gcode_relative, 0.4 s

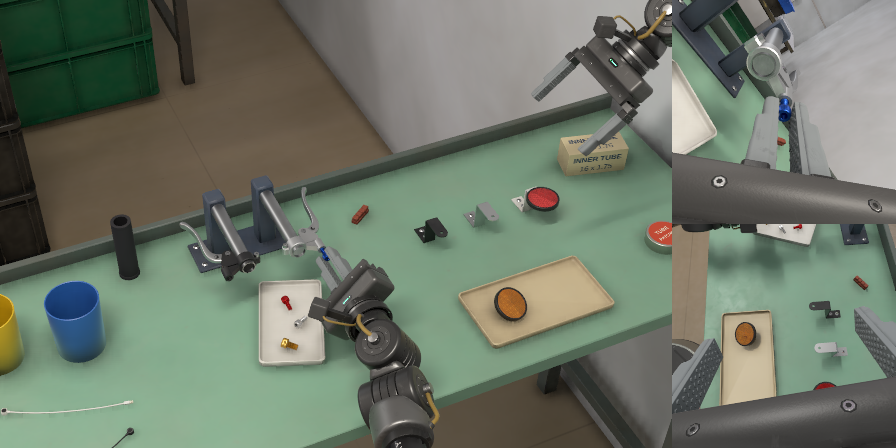R 410 -473 295, 56 48 -68, 75 -64 17, 110. L 693 -247 111, 70 -71 -5, -48 -52 71, 11. Camera 252 867 1305, 26 -68 -68, -93 -36 0

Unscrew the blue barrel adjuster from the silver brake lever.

T1 G91 G1 X0.1 Y0.1 Z0.0
T2 G91 G1 X-0.2 Y-0.4 Z1.1 A-37.4 B32.5 C-8.7 S0.0
